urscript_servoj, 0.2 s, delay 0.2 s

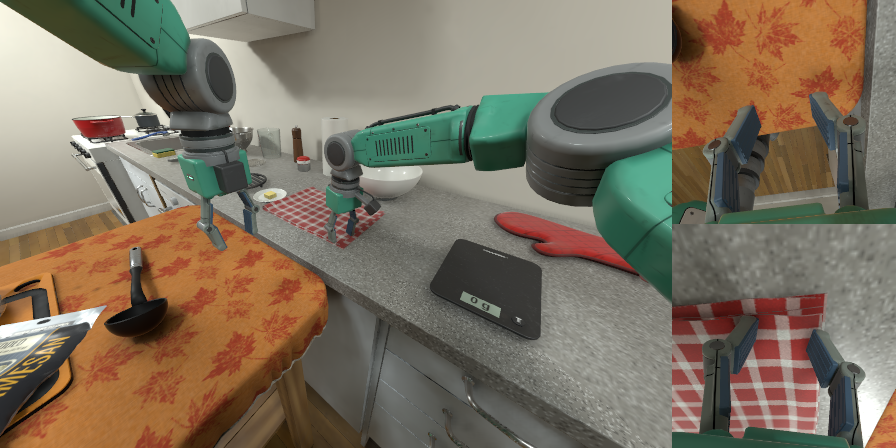R joints 114 -1 56 59 -52 -71 -166, 615 -14 926, 6 4 -100, -57 82 0, 45. L joints 165 -10 11 106 8 -57 61, 441 168 1044, 0 0 -100, 79 -62 0, 45. Torso joints 228. Base. Head 0 31. Camera 132 0 1254, 85 0 -52, 0 -100 0
servoj([1.9812, -0.0230, 0.9752, 1.0367, -0.9103, -1.2472, -2.8975]) # right
rq_move(157) # right
servoj([2.8827, -0.1741, 0.1948, 1.8521, 0.1343, -1.0007, 1.0648]) # left
rq_move(156) # left
set_torso([0.228])
set_base([0.000, 0.000, 0.0000])
set_head([0.0004, 0.5495])

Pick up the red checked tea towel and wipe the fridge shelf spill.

servoj([1.9806, -0.0265, 0.9745, 1.0315, -0.9069, -1.2521, -2.8999]) # right
servoj([2.8817, -0.1741, 0.1944, 1.8504, 0.1342, -1.0017, 1.0648]) # left
